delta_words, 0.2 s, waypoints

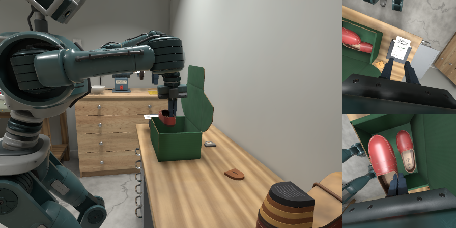R 15 232 863, 6 100 0, 98 -6 17, 2. L -75 130 1110, 0 100 0, -32 0 95, 30. Base. Camera 387, 1 25 97, 100 -3 0

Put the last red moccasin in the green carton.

R left 2 away 19 tipaway 0 close 2 L right 0 B500500500
